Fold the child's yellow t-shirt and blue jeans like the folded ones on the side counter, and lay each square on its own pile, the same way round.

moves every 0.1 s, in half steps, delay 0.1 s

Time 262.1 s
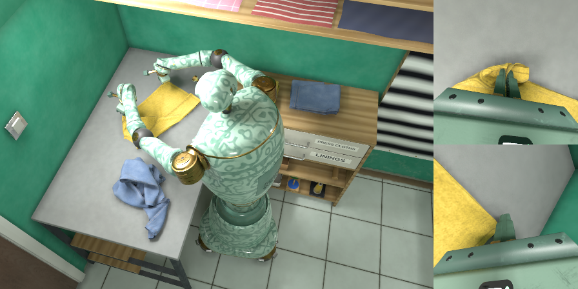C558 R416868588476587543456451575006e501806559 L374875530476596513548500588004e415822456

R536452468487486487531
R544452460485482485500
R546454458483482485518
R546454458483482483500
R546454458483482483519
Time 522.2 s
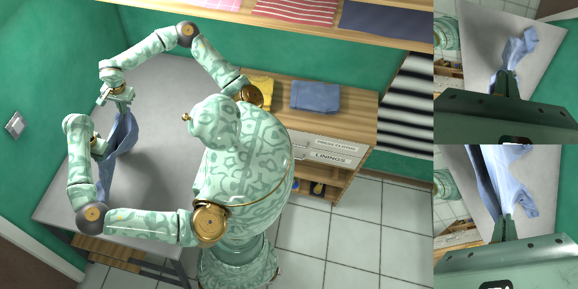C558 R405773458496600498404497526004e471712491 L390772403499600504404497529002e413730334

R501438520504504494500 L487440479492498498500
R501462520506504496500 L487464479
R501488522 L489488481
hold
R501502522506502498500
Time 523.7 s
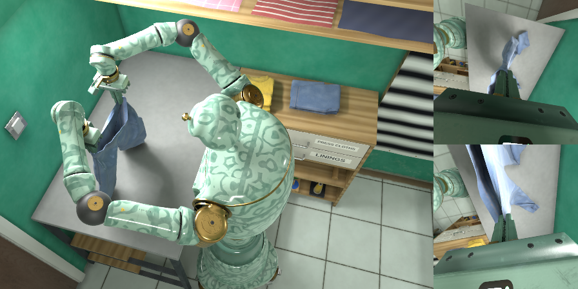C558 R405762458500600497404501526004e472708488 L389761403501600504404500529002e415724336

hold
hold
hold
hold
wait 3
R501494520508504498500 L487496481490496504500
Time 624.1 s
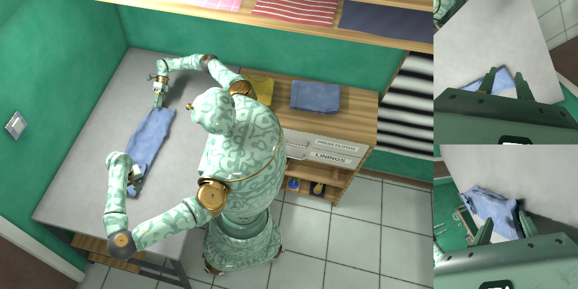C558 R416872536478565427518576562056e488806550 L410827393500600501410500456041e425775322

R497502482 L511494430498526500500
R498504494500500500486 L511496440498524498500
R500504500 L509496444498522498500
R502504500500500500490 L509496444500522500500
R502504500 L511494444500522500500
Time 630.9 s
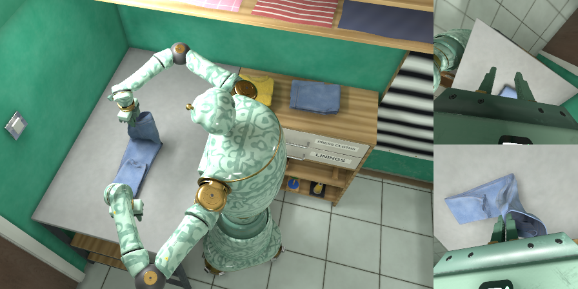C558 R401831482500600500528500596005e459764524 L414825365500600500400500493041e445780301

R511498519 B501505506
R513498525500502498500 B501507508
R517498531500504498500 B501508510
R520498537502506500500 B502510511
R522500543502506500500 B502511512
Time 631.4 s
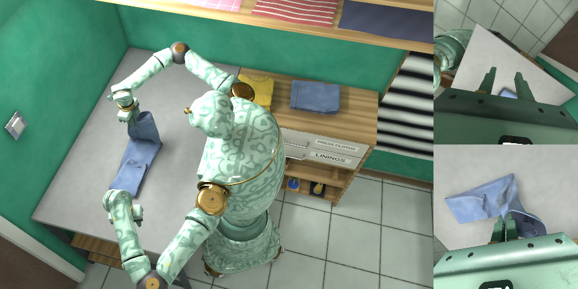C558 R401831482500600500528500596005e458764524 L414825358500600500401500490041e447780295

R524500547500506500500 B502512514
R528498551500506500500 B502513516
R528496553500506500500 B502514517
R529498555502506498500 B502515517
R531500558502506498500 B502515518
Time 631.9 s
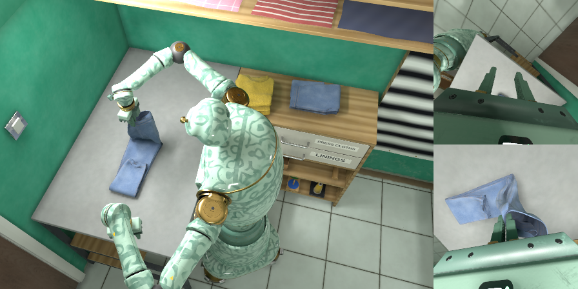C558 R401831482500600500528500596005e458764524 L415825345500600500401500484041e452780284

R533498562500508500500 B502516519
R533498564500508500500 B503516519
R533498562502508498500 B503516519
R531498560502508498500 B502516519
R531498560500508500500 B502516519
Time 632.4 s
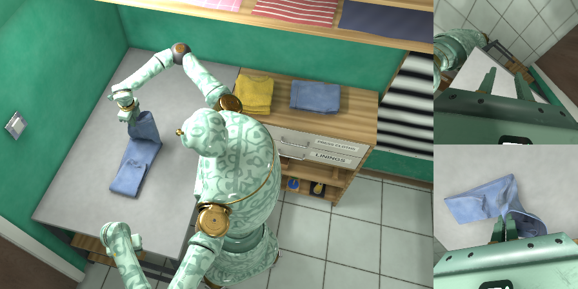C558 R401831482500600500528500596005e459765523 L417826329500600500403500477041e458780271

R531498560500508500500e549500532 B502515518
R529498557502506500500 B502515517
R528500553502506500500 B502514517
R526498547500506498500 B503513516
R524498545500506498500 B502512514
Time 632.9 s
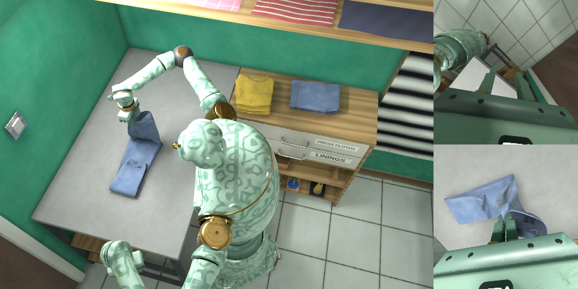C558 R401831481500600500528500596005e461767520 L420825315500600500405500470041e465781260

R520500543502506500500 B502510512
R518498535502504500500 B501509511
R515498529500504500500 B501508509
R513498523 B501506507
R509498518 B501504505
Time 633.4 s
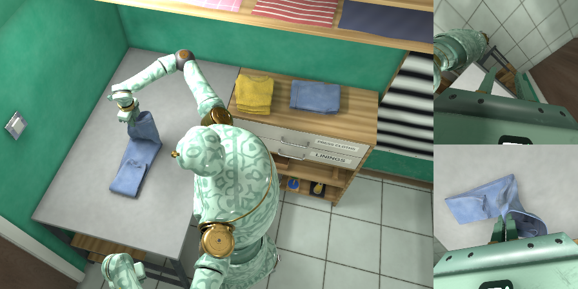C558 R401831481500600500528500596005e463769518 L422825307500600500406500467041e469781253

R505500512 B501503504
R504500506
hold
hold
hold
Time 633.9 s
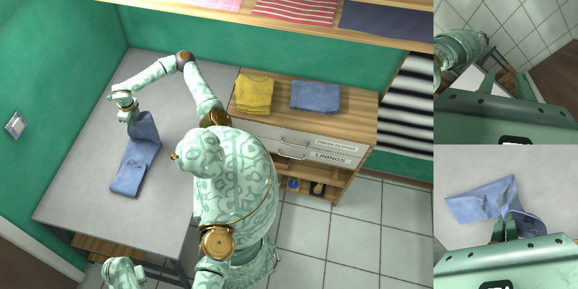C558 R400831482500600500527500596005e463770517 L423825306500600500406500466041e470781252

hold
R495502480506500498500
R492508462514500497500
R488510455516500495500
R488508455516500497500
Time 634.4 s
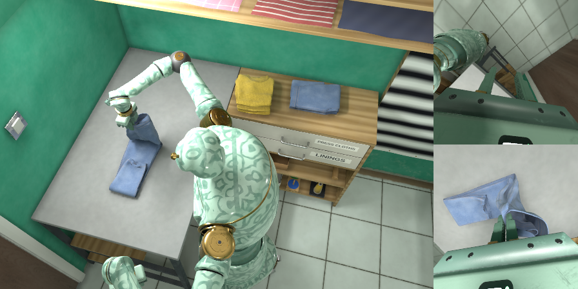C558 R399833475503600508527492596005e455767513 L423825306500600500406500466041e470781252

R490508455516500497500
R490508455514500497500
R488508455514500495500
R488508455514500497500
R490514457516500497500
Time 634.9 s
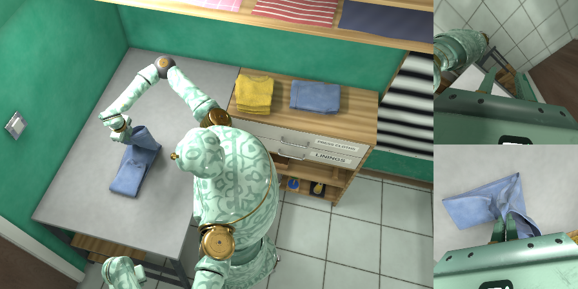C558 R395836463506597522526477594005e441763501 L423825306500600500406500466041e470781252

R490520461516500497500
R490524461514500495500
R490524461514500495500
R492524460516500497500
R492524460516500497500
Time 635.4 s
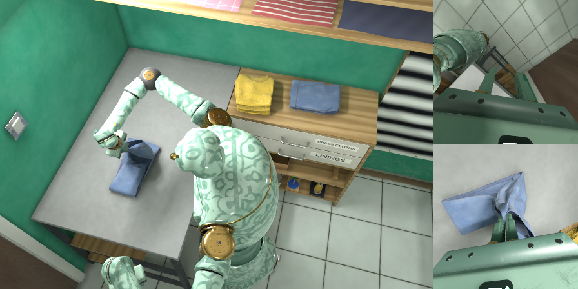C558 R392842453510593536525462589005e429764485 L423825306500600500406500466041e470781252

R492522462514500497500
R492524462514500495500
R490528461514500495500
R490534461516500497500
R490536461516500497500
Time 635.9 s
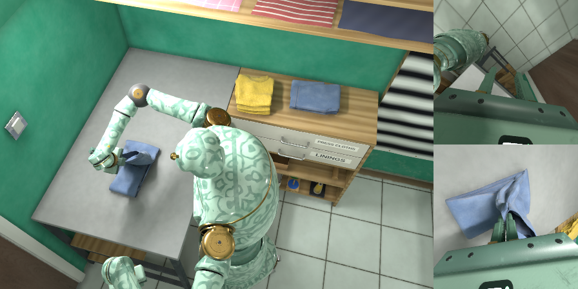C558 R389850442514586549523449583005e420769467 L423825306500600500406500466041e470781252

R492536462514500497500
R492536462514500497500
R492536464514500497500
R492534466510500496500
R491530470508500498500
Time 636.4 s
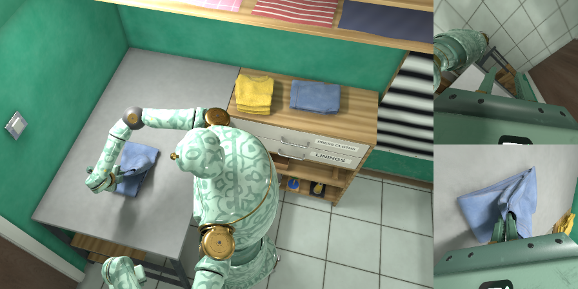C558 R387860432518578560521437575005e416780447 L423825306500600500406500466041e470781252

R493528472508498498500
R493526474508498498500
R497516484506500500500
R500506494502500500500
hold
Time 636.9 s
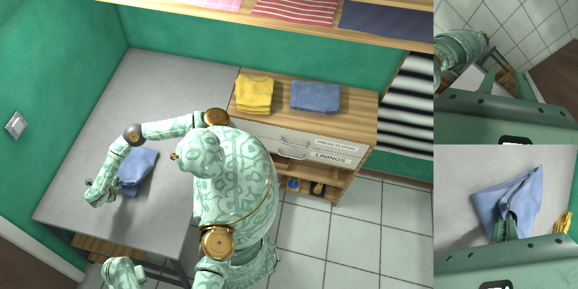C558 R385866427518574565520433571005e417786437 L423825306500600500406500466041e470781252

R500498500
hold
hold
R500502500504500500500
R500508498508500498500e503524484
R500510496508502496500e503534478
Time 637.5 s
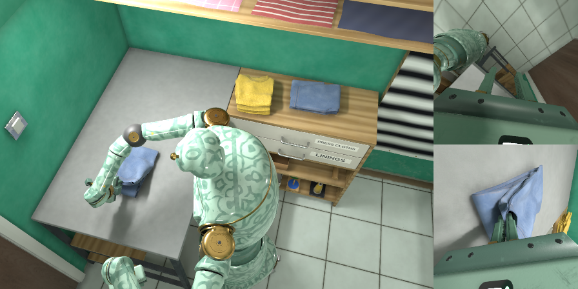C558 R385866427518573566520432570005e417789435 L423825306500600500406500466041e470781252

R498510494508502496500
R498510496510500498500
R500510496510500498510
R500506496506500498505e507522486
R500500498502500500506e502512500
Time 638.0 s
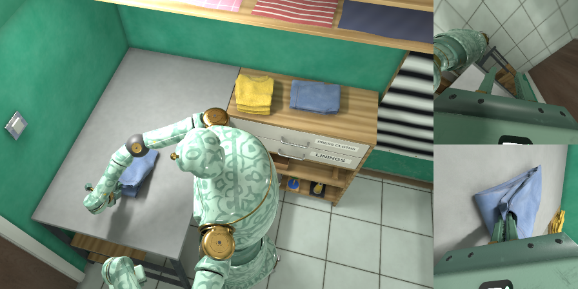C558 R384869425521567571519426564015e419796428 L423825306500600500406500466041e470781252

R500496500e500504506
R500494498
R499494488496498500500
R493492478494500502500
R491492470492500504500
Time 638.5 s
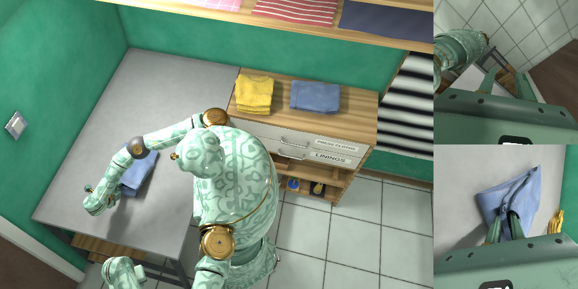C558 R384868423520568570519427565021e419796428 L423825306500600500406500466041e470781252

R493490468490500504500
R493484472484500503500
R493476476478500507500e488476537
R493470478476500509500
R495470482474500509505
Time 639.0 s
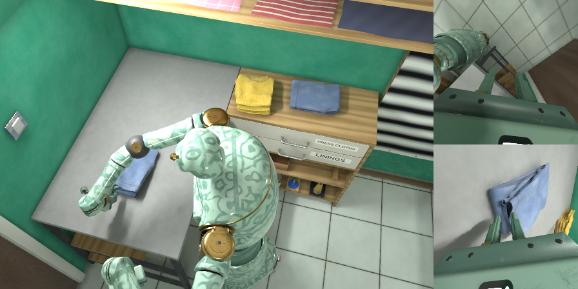C558 R382864415517579560522438575021e418791432 L423825306500600500406500466041e470780252

R506464500472500507500
R519456527470500507510
R526450543470500509500
R528448547470500509505
R528450545472500507500
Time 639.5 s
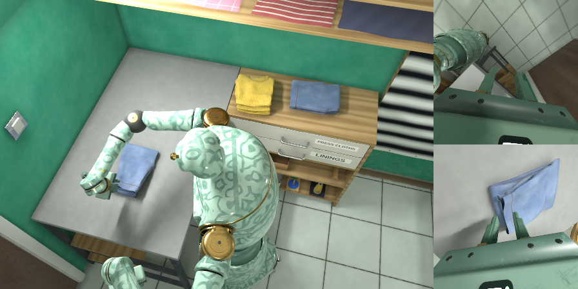C558 R385853420510593536526463589036e418782462 L423825306500600500406500466041e470780252

R528450545472500507505
R528450545470502507500
R528452545472502507500
R521468531482500505500
hold
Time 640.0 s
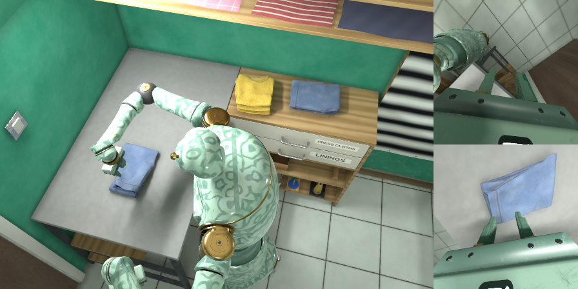C558 R392840431502599510528490595041e428779489 L423825306500600500406500466041e470780252

R502498500
R500500500500500498500
hold
hold
B500495492
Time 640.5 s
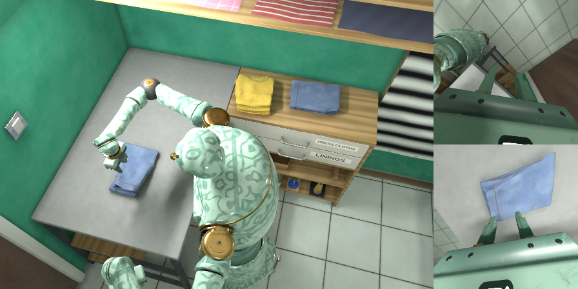C558 R393839432502600508528491596041e428779489 L423825306500600500406500466041e470780252

B499486477
B498475460
B496466447
R502500506 B496462440
B496462440
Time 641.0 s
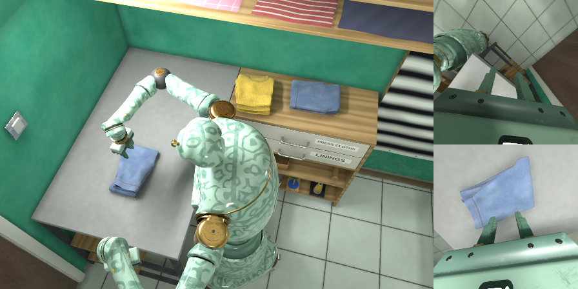C558 R401839460504600508540491591041e447779515 L414825330500600500402500479041e451780275

B496467447
B497475460
B499486477
hold
hold
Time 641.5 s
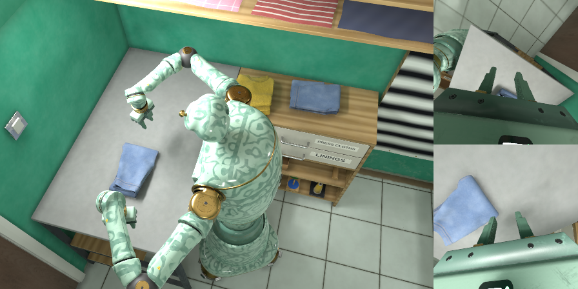C558 R415839489505600507553492584041e465779534 L409825360500600499400500493041e439780295

hold
hold
hold
hold
hold
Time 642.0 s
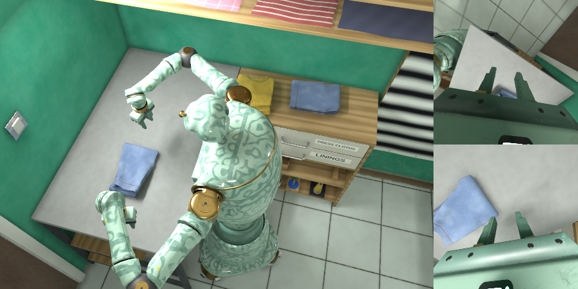C558 R415839488505600507553491584041e465779533 L409825359500600500400500493041e439780294

hold
hold
R498504506494496504503 L495502530500486500500
R492508510486492507504 L487504557500472500503
R489510516484490507500 L485504571500468500500
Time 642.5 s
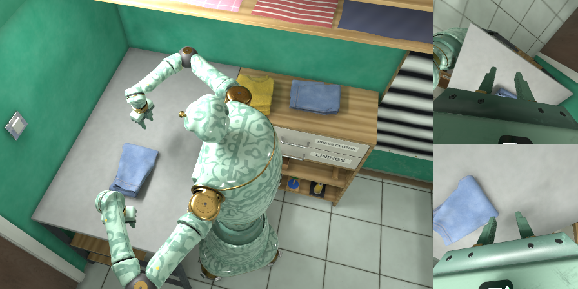C558 R414840489503600504551495586045e467781535 L408826363500600500401500486041e434779299

R491510516484488507500 L485502571500468500500
R491508512484490507500 L485504567500468500500
R491508512484490507505 L485504567500466502500
R491510514484490507500 L485504569502466502500
R491510514484490507500 L485504569502468500504
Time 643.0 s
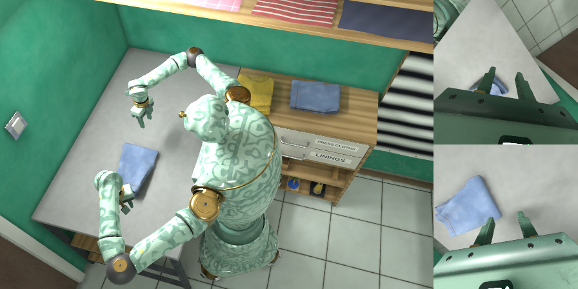C558 R411843492497599489542512590050e473786540 L403827382500600499410500456044e420776314

R491508512484490507500 L485504567500468500500
R491508512484490509504 L485504567500468500500
R493510514484490509500 L485504569502468502500
R493508514484490507500 L485504569502468502500
R491508512484490507500 L485504567500468500500
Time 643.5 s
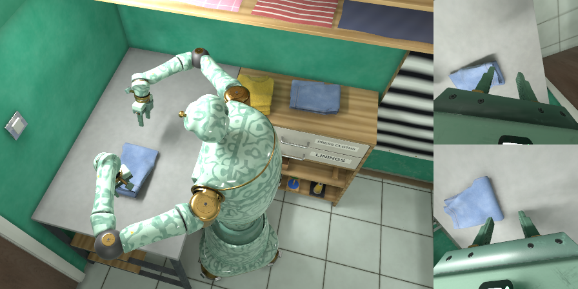C558 R409845496492596473532529590054e479791543 L398829401500600499428500431048e411773332

R492506510486490507500 L487502563500470500503
R496504508492494506500 L492500540502482502500
R500500502496498502503 L497500512502494502500
R502498498500500500500
hold
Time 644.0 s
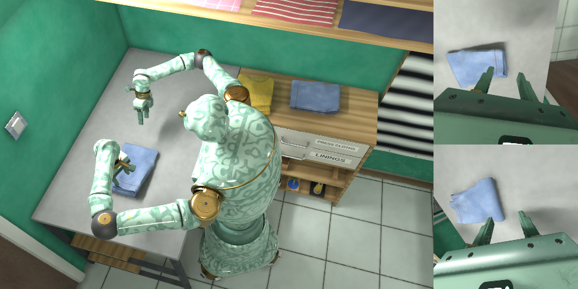C558 R407847498490593464526538589057e480793544 L396829412500600499441500419051e408771341

L502498500
hold
hold
hold
hold
R498506492494500502500 L490516500510492494504
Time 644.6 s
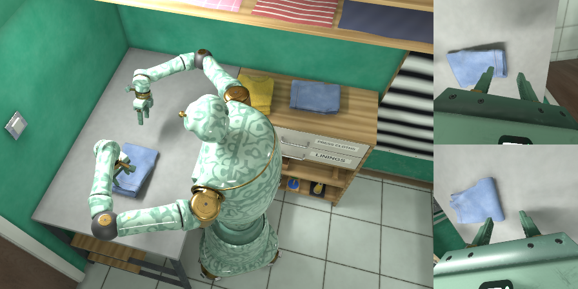C558 R407847498490593464526537589057e480793544 L396829411500600500441500419051e408771341

R497512484490500504500 L482532499521484489508
R497514480488500503500 L478540499525482487500
R497514482488500503503 L478538501527482487504
R499514484488500503500 L480536501527482487500
R497514482490500504500 L478536499527480489504
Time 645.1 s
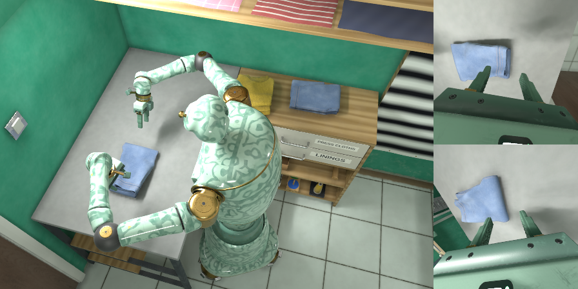C558 R406850494487589455525546585060e481798544 L391838412509598520454522414063e410784332

R497514482490500504500 L478536499525480489500
R497512482488500503500 L478536499525482489504
R497514482488500503500 L476534499525482489500
R497516482488500503500 L478536499527482487504
R497524482482500505500 L488540503529490489500
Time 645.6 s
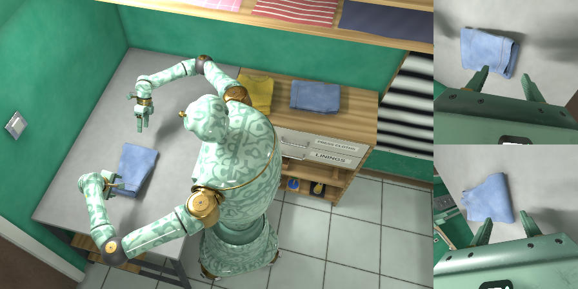C558 R405854489485583446523556580060e482803543 L384848411514589544473546415075e414796325

R495536480478500507500 L500544508532496491505
R495544480476500507500 L503546512532500491500
R495542482476500509500 L504546510532500491505
R495542482474500509500 L504546510532500491500
R497538482476500507500 L504542508530498491500
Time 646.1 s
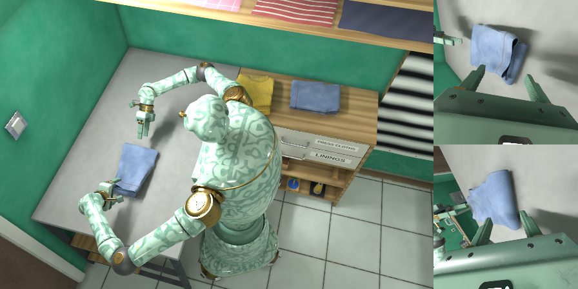C558 R404865484480569430519573566060e484814540 L384861414520571568481571432085e419811322

R498522490486502505500 L502526504520498495500
R500506496
R502500500500500500500
hold
hold
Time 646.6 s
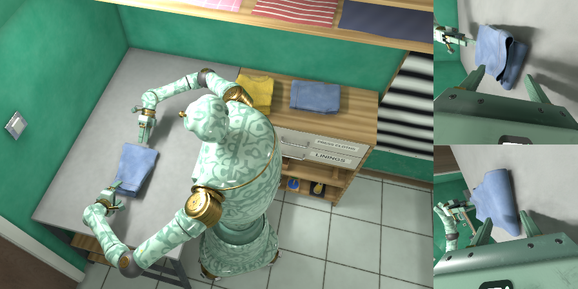C558 R404869482478561424517579559060e484818538 L384866414521561576484579441085e421815322

hold
hold
R500500498 L502500502
R498502494 L504504506
R498504490 L504506508
R498506490 L504506508
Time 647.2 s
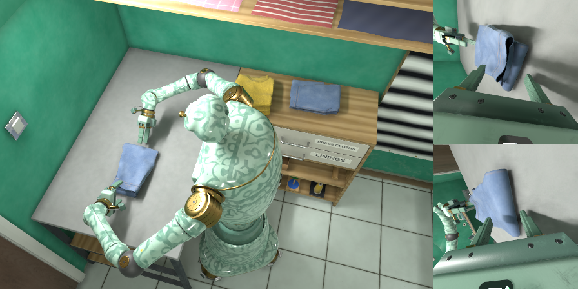C558 R403870480478561424517579559060e484818538 L384866415521561576484579441085e421816323

R498506492 L504506508500502500500
R498504492 L504506508
R498504492 L504506508
R498506490 L506506508
R498506490 L504506508
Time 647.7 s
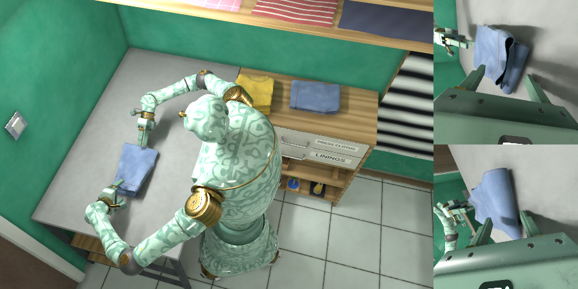C558 R402871478478561424517579559060e482819536 L385868418522561576483579441085e420817325

R498504492 L504506508500500500497
R498502492 L504504508500500500497
R498500490 L504500508
R497500488 L504500508
R497500488 L504500510
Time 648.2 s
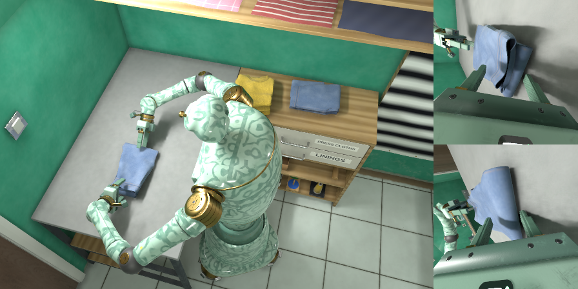C558 R402872475478561424517579559060e481820535 L386869420522561576483579441081e420818326

R497500488 L504502510
R499498488500500500497 L505502512500500500496
R498500490 L505502512
R498500490 L504500510
R497500488 L504500510
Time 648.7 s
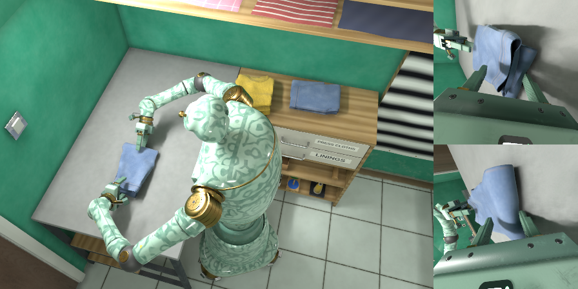C558 R401873473478562424517579559057e480821534 L387870423522562576483579441078e420818328

R497500488 L506502510
R498500492 L504502508
hold
hold
hold
hold
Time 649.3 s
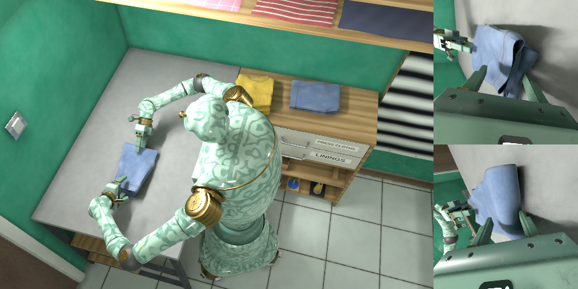C558 R400873471478562424517579559057e479821533 L387870424522562575483578440077e419818328

R500500500
R498500500
hold
hold
R500500500
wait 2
R500502500500500500496 L504504506502500500493
R500504500500500500493 L504506508502500500487
R500504498 L504506508
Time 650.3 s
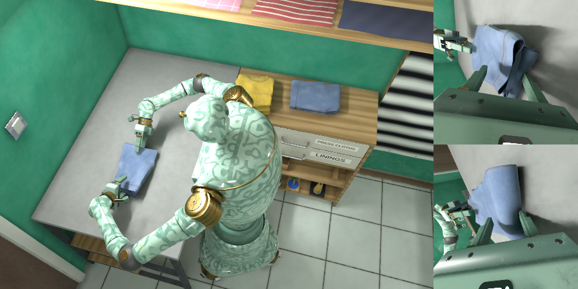C558 R400873471478562424517579559050e479821533 L387871424522562575483578440064e419819329

R500502498500500500496 L504504504502500498494
R500502498 L504504504
R500504498500500500496 L502504504502500500493
L502504504
R500502498498500500496 L502504504502500500494
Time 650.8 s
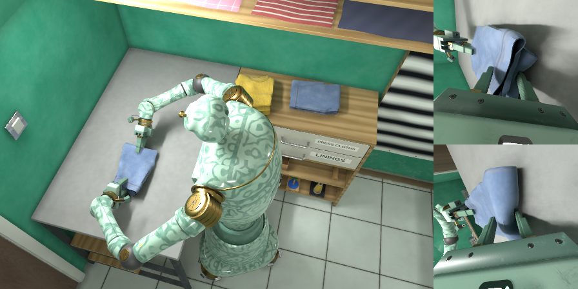C558 R400874470479562424517579559042e479822533 L388872425522561576483579441052e420820330

R500502498
R500502498500500500497 L500502502500500500494
L502502502
R502500498500500502496 L502502502500500500495
L502502500
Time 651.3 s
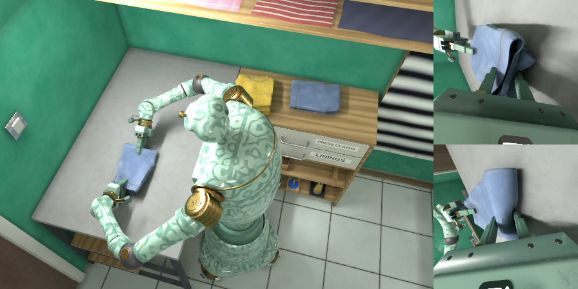C558 R400874470479561424517579559031e479822532 L388873426522561576483579441035e420820330

R500500500500500500496 L502502500500500500494
L502504502
hold
hold
hold
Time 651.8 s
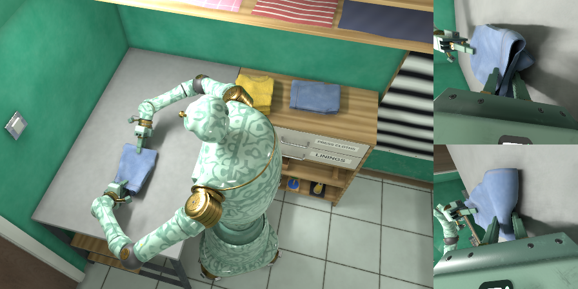C558 R400875470478561424517579559028e479822532 L388873426522561576483579441030e420821330

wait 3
R500502498502500500497 L500500502500500500507
R502502500504500498500 L500498504498500502513
R502502500504500498500 L502496504
R500502500504500498497 L502496504498500500507
R500502498504500500500 L500494504496500500500
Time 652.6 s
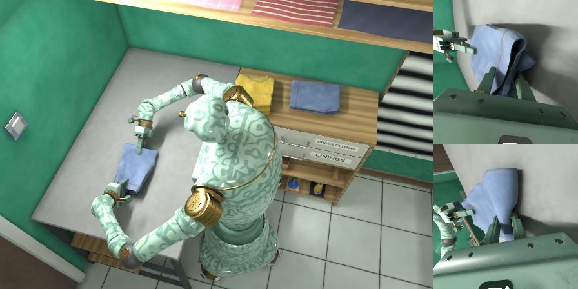C558 R400875470479564426518577561022e478821532 L388873427522562575483578440050e419820331

R500502498504500500500 L500498502496500502500
R502502500504500498500 L502500502492500504500
R502502500504500498500 L502502502488500503497
L502502504486500505496
R500502498504500500497 L502504502484500505500e485476511
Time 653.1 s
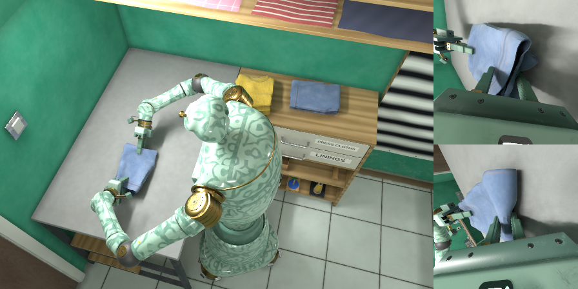C558 R400876470480567428518575564022e477821533 L388873427520570569481572433046e417817332

R500502498504500498496 L500504502486500503503
R500502498504500498500 L502504502486500503500
L502506502484500505500
R502500500502498500500 L502506502484500505497
R502502500504498498500 L502506502486500503500
